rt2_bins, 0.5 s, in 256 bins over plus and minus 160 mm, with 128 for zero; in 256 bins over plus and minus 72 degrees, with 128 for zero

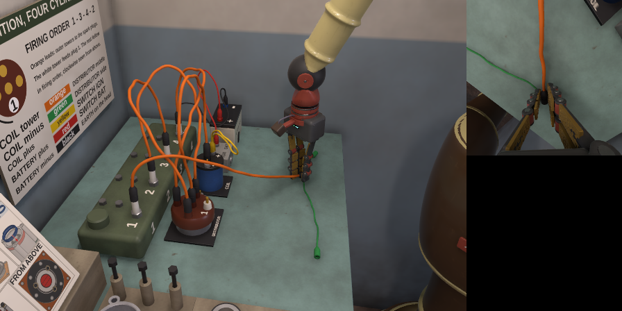R 280 -409 825, -7 -1 -100, 0 -100 1, 15. Base. Camera 969 184 1471, -51 -65 -55, -78 62 0

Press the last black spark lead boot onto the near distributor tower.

0 145 130 144 128 119 129 244 128 128 128
